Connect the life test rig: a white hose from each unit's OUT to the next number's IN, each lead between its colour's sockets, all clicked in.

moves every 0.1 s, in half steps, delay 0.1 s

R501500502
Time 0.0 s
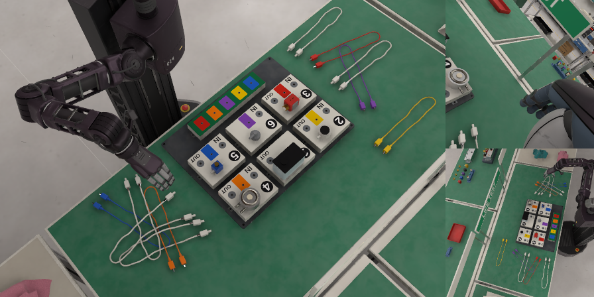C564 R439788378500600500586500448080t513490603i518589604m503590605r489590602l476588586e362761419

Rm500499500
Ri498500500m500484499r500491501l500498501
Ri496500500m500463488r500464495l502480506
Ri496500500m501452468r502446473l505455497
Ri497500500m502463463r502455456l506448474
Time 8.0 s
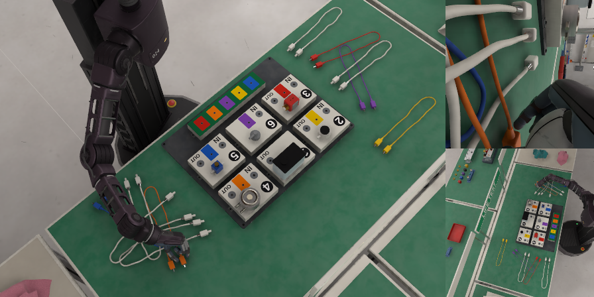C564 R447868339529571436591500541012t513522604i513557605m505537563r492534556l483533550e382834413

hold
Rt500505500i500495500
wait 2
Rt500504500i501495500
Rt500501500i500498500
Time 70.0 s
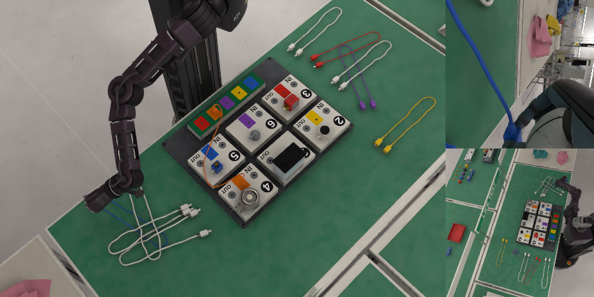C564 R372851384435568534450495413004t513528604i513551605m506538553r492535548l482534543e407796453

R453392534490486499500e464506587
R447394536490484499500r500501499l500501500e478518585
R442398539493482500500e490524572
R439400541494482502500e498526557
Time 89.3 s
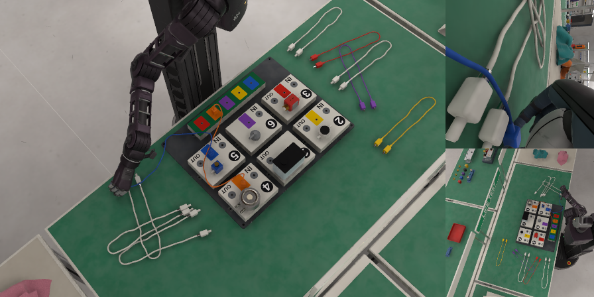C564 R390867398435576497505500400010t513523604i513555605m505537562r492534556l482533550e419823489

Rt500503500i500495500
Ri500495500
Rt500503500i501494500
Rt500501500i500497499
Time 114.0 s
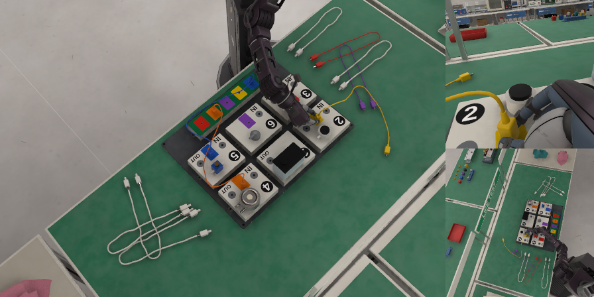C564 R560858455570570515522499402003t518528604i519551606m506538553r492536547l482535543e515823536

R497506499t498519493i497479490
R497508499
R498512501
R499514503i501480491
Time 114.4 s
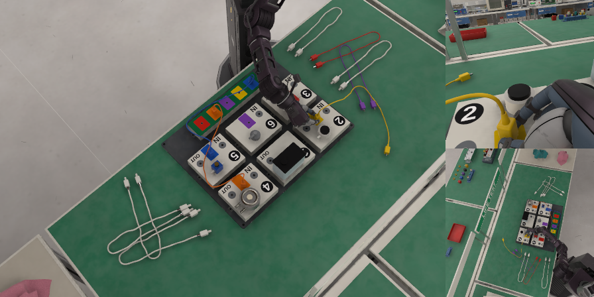C564 R560858454570570515522499402003t518528604i516550605m506538553r492536547l482535543e515822536

hold
R498514504
hold
hold
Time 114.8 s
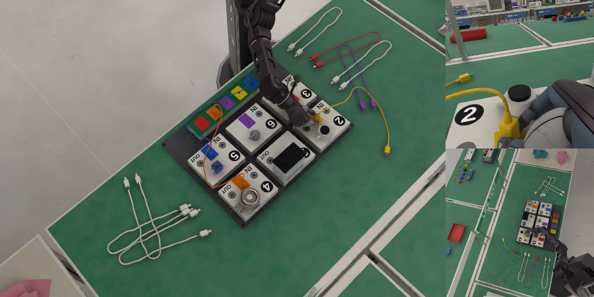C564 R560858454571569514522498402003t519528604i513550605m506537553r492536547l482535543e515822536

R499506503t497512496i502488496
R502498503t499502500i500498500
R502498503t500498500i500502500
R502494503t501497500i500503500
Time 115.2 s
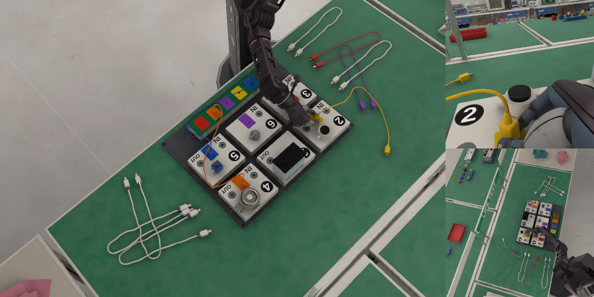C564 R560858454570570515522499402006t519526604i513551605m506537553r492536547l482535543e515822536

R504472502
R506450501t500499500
R504460502t498499500i499501500m500500502r500500501l500500501
Rt496499500i500502500m500499504r500499503l500499503
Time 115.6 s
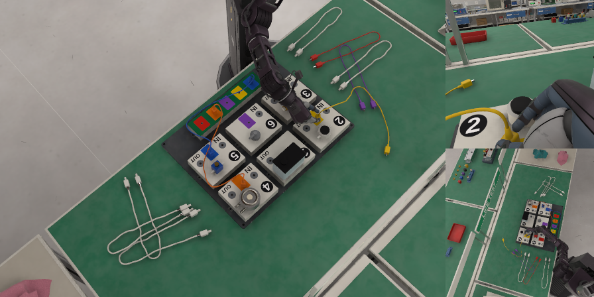C564 R561851454570570515522499402009t519524604i513553605m506537553r492536547l482535543e512820536

Rt495499500r500498506l501497504
Rt496499500m499499506r500500504l500499503
R504498502t496504500i500495500m499500507r500499506l501499505
R505498504i500496500
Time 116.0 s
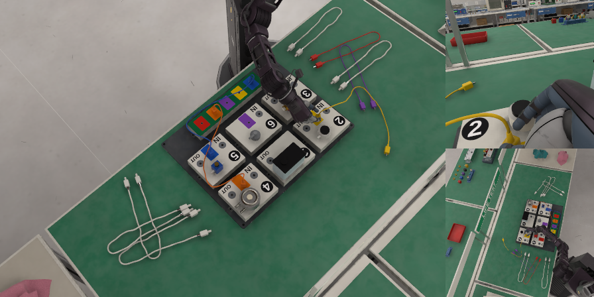C564 R561851454570570515522499402009t514524604i513555605m505536559r492535552l482533547e512820536

R506496506t499504500i500495500
Rt500504500i500496500
Rt500504500
Rt501503499i501495499
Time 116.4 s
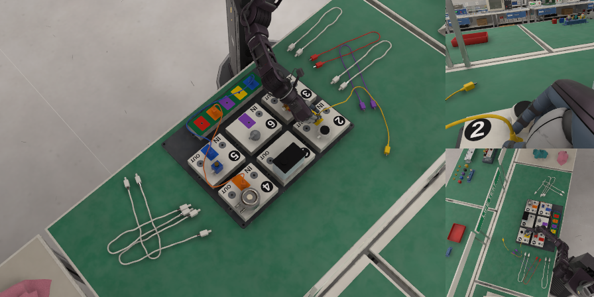C564 R562851454570570515522499402002t513528604i513549606m505537563r492534555l482533550e512820536

Rt502518493i504481492m500500498r500500498l500500499
R499500506t500504499i501494498m500500499r499500500l500499500
R493502507t501514495i502487494m500500498r500500498l500500499
R494506506t503524488i505477487m500500497r500500497l500500498
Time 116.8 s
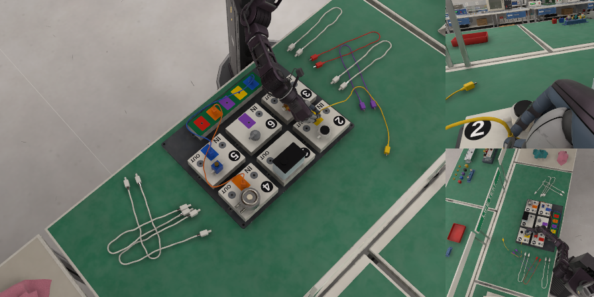C564 R561851455570570515522499402000t513531604i514545604m505537561r492534555l482533550e511820537

R498510504t503528486i505474485l501500498
R502514503t503526487i505476486m500500497l501500498
R501518502i505477487m500500497r500500498l501500498
Rt502522489i503485491r500500498
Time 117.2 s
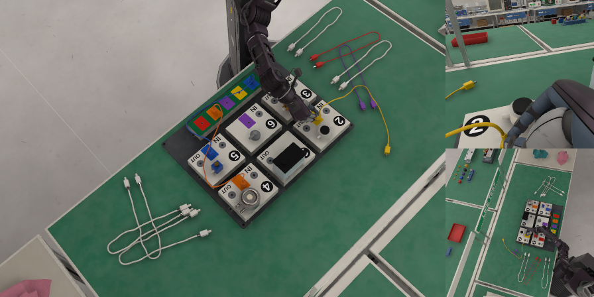C564 R561851455570570515521499402000t513531604i515539602m505537558r492534552l483533547e512820537

R504516502t501517493i501491496m500500497r500500498l500500498
Rt501513495i501496498r500500498l500500498
Rt500507498i499501501m500500498r500501498
R507512503t498506498i497502501m500501498l500501499
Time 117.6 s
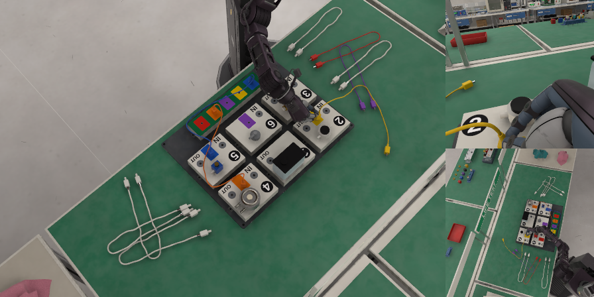C564 R560852455571569515521499402000t515531604i517539602m505537555r492533549l482533545e512821537

R504514499t499505499i498503502m500501500
R501514497i499502501r499501500l500501500
R498514494t500508498i499501501
R498514494t500507498i499503501
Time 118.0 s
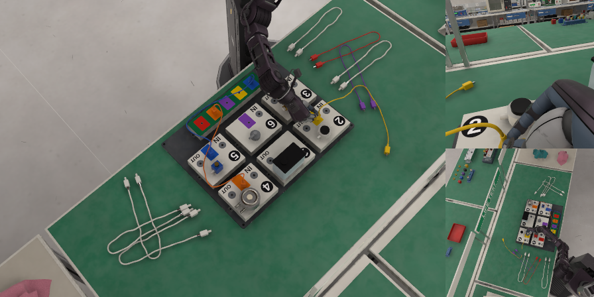C564 R560852454570570515522499402000t514529605i515538602m505538554r492535549l482534544e512820536

Rt499505498i499504501
Rt499504499i499505502m500499501r500500501l500500501
R504516502m500499502r500500502
R504516502t499507498i500499500
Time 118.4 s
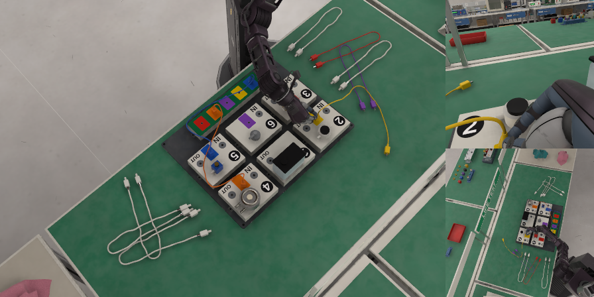C564 R559852453570570515522499402000t514531604i515541603m505537555r491535549l482534545e512820535

R505516504t500511496i501495498r500501500
R505518504t499509497i500497499m500501498r500501498l500500499
Rt499508497i500499499m500500498l500501498
R507518503t499507498m500500498
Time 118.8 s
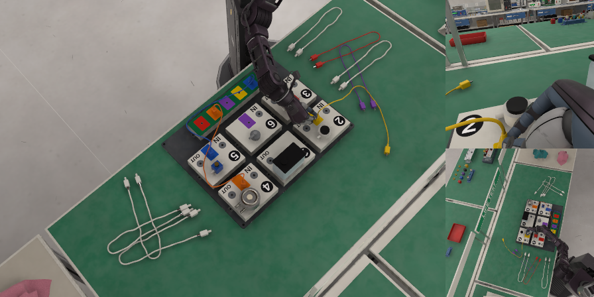C564 R559853454570569514522499402000t514530604i515540603m505537555r491536549l482534545e513820535

Rt499506498i500501500
Rt499509497i500498499
R507516503t499511496i500496498
R510508508t499508497i500499500m500500502r500500501l501499502
R513500513t499501499i499507502m500500503r500499504l500499503
R513500513501500502500t498495501i498511503m500498505r500497505l500499504
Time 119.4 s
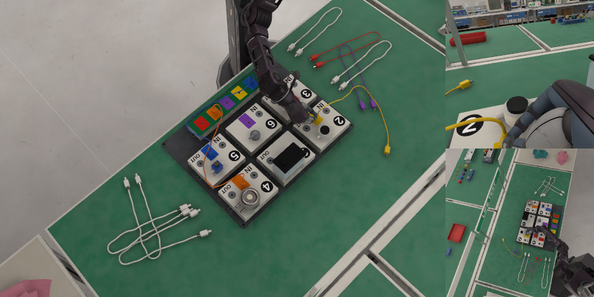C564 R559853454570570514521499402000t514531604i515541603m505537555r491536548l482535544e512820536

R512500511t499494501i498512502m500500506r500499505l500499502
Rt499494501i498513502r500499504l500500501
Ri498512502m500501503r500500502l500500501
R506500501t500499500i498510502
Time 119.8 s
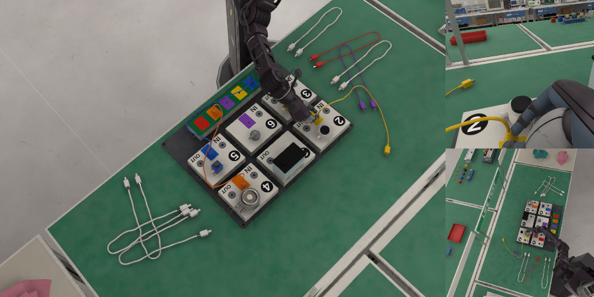C564 R561852455570570515521499402003t513527604i513549604m505537561r492534554l481534547e512821537

R500490500i499502501r500500501l501499503
R484476498i500497500
R469466497l501500501
R451452492
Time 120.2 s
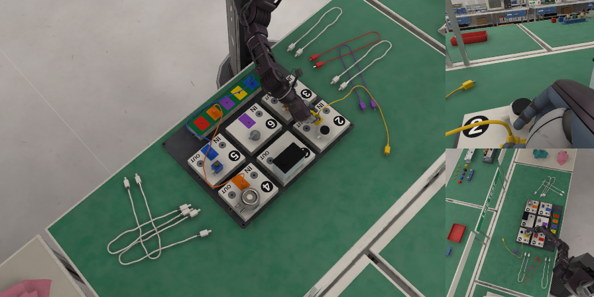C564 R560850455570570515521500402008t513526604i512556606m505537562r492533556l482533550e511820537

R444440489499502503500
R462436494498508518500i500499500
R489446502496516537500l500499501e469470504
R504466507494522545500e492494503
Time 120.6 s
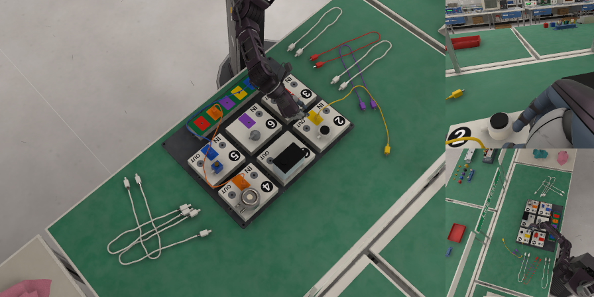C564 R549838452563576511517500402007t513526604i513553606m505537562r492533556l482533550e502811536

R508484504496522544500e513512498
R507494503497516528500e516512494
R503498501
hold
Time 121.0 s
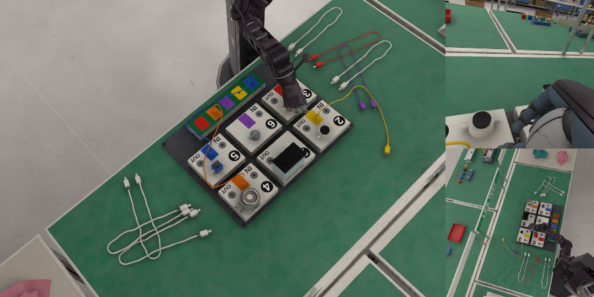C564 R550835452544590502504500400006t513526604i513553606m505537562r492533556l482532550e504813536

hold
B500501499
B499508492
B499520480
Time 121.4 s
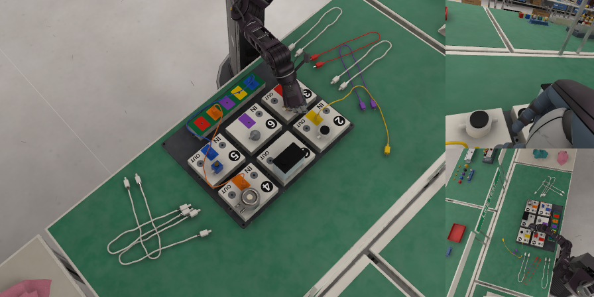C564 R549835453543590502504500400006t513526604i513553606m505537562r492533556l482532550e503813537

B498535466
B498547453
B498556444
B498560440
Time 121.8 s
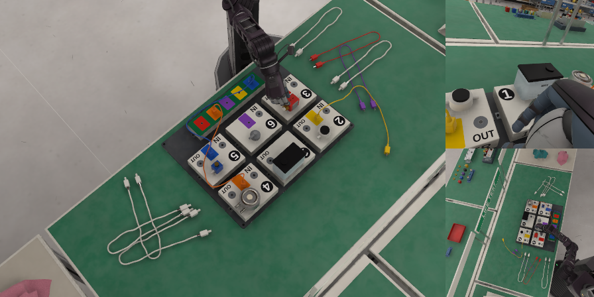C564 R528835467543590497493500400006t513526604i513553606m505537562r492533556l482532550e490813559

B498561439
B499556443
B499549450
B498538462
